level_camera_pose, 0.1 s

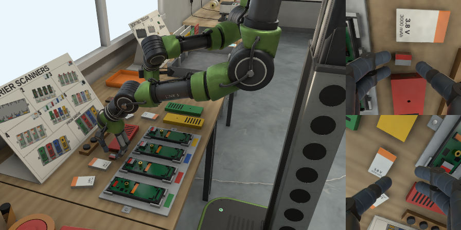R -80 516 966, 0 100 0, 26 0 -97, 30, tips 0 -24 145, 12 23 146, -12 23 146. L -202 589 747, -6 100 3, -93 -6 37, 32, tips 0 25 146, 12 -25 146, -12 -24 147. Base. Camera 623, 0 52 86, 100 0 0
R480629492500600500526500403030t500500500i500500500m500500500 L450647437494600503407494537032t500500500i500500500m500500500 B500500500

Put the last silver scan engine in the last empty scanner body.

R480629491m500500501 L449651437494600503407493537032
